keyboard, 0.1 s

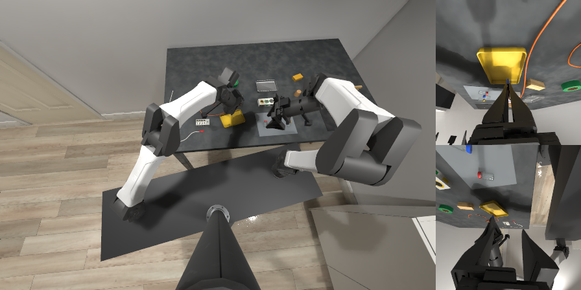R 221 545 322, -70 69 15, -21 1 -98, 56. L 71 629 421, 54 81 21, -41 4 91, 4. Camera 1480, 0 93 36, 100 0 0

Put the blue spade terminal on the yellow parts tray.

L> d2 f4 x4
